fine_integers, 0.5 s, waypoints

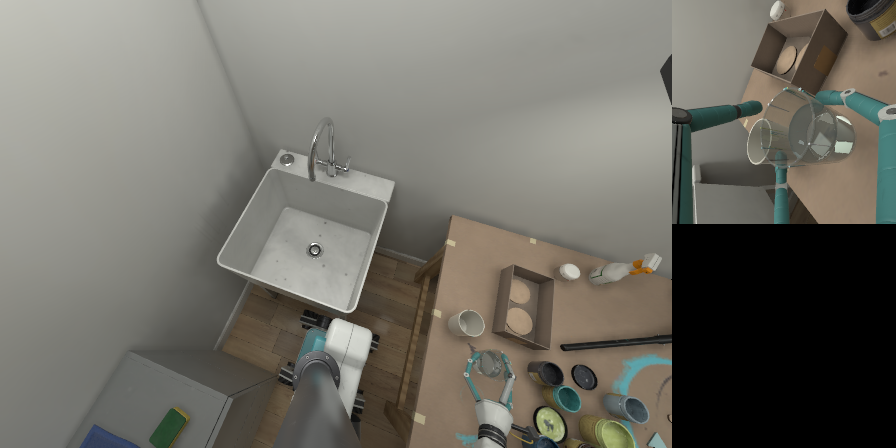R 492 174 913, 24 85 -46, -12 -45 -89, 75, tips 0 -35 198, 45 21 199, -43 21 199. Base. Head 109 64. Camera 21 52 1809, -14 41 -90, 95 32 0
49187,17405,91271,-20400,2717,-1731,7533,0,-3488,19762,4464,2126,19910,-4315,2072,19920,0,0,0,18952,11246

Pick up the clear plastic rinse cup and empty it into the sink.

49173,17346,96201,-20413,2719,-1707,6053,0,-3545,19722,2927,1624,19742,-2762,1568,19739,-10,-1,0,18952,11246
